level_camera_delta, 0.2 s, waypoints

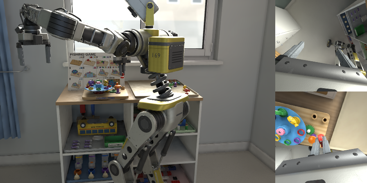R -103 290 1653, 1 100 0, 84 -1 54, 11. L -444 137 1066, 0 100 0, 63 0 78, 110. Base. Camera 1197, 0 24 97, 100 -1 0

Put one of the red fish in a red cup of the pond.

R420510470500544501489 L499499500500500500500 B500500500
